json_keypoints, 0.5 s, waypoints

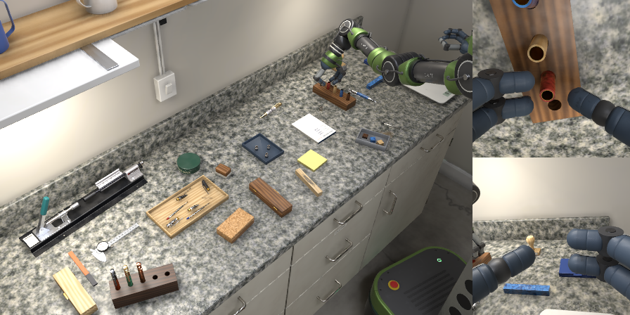R 575 -218 246, 93 38 0, 38 -93 0, 25, tips 0 -21 129, 12 20 130, -12 20 130. L 739 166 51, 0 0 -100, 5 100 0, 26, tips 0 22 130, 12 -21 131, -12 -21 131. Base. Camera -515 1256 1206, 63 -34 -70, -47 -88 -1
{"right": {"points": [464.0, -263.4, 246.0, 566.6, -197.3, 245.7, 583.6, -238.8, 245.9], "thumb": [0.0, -21.5, 129.3], "index": [11.5, 20.5, 130.4], "middle": [-11.5, 20.5, 130.4]}, "left": {"points": [739.2, 166.0, 171.2, 739.9, 189.2, 51.3, 737.5, 143.4, 51.2], "thumb": [0.0, 21.9, 129.6], "index": [11.5, -21.2, 130.5], "middle": [-11.5, -21.2, 130.5]}, "base": [0.0, 0.0, 0.000]}

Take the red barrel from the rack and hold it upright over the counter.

{"right": {"points": [463.9, -263.5, 246.0, 566.5, -197.2, 245.7, 583.6, -239.1, 245.8], "thumb": [0.0, -21.4, 129.5], "index": [11.5, 20.8, 130.5], "middle": [-11.5, 20.8, 130.5]}, "left": {"points": [739.0, 166.4, 165.9, 740.2, 189.6, 46.0, 737.7, 143.5, 45.9], "thumb": [0.0, 22.1, 129.7], "index": [11.5, -21.2, 130.9], "middle": [-11.5, -21.2, 130.9]}, "base": [0.1, 0.0, 0.000]}
